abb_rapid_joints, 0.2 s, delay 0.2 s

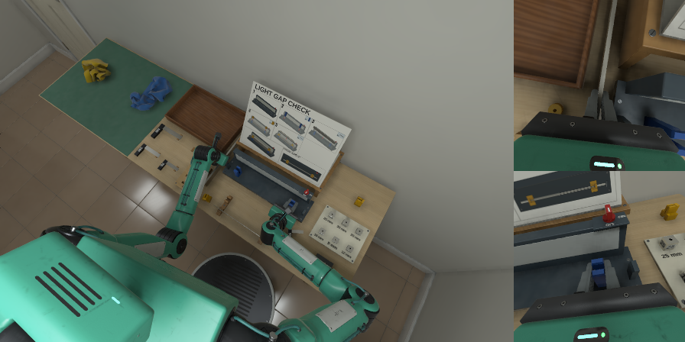R joints 31 36 -83 102 -24 -75 -80, 542 -172 909, 83 -16 -53, -19 -98 0, 20. L joints 14 -10 9 84 -3 -70 161, 647 215 880, 44 -8 -89, -18 -98 0, 8. Torso joints 866. Base. Camera 220 -218 2022, 33 21 -92, 40 -91 -6
T_ROB_R: MoveAbsJ [31.0,35.7,-83.3,102.3,-24.1,-75.4,-79.9], vmax, fine, tool0;
T_ROB_R: g_MoveTo 19.6;
T_ROB_L: MoveAbsJ [14.0,-9.5,8.8,83.6,-3.0,-70.5,161.2], vmax, fine, tool0;
T_ROB_L: g_MoveTo 7.8;
Set_torso [866.3];
Set_base [0.0,0.0,0.0];

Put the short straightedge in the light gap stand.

T_ROB_R: MoveAbsJ [31.0,35.7,-83.3,102.3,-24.0,-75.5,-80.0], vmax, fine, tool0;
T_ROB_R: g_MoveTo 0.1;
T_ROB_L: MoveAbsJ [11.0,-9.9,9.1,87.5,-2.7,-71.3,160.3], vmax, fine, tool0;
T_ROB_L: g_MoveTo 0.2;
Set_base [0.1,0.2,0.0];
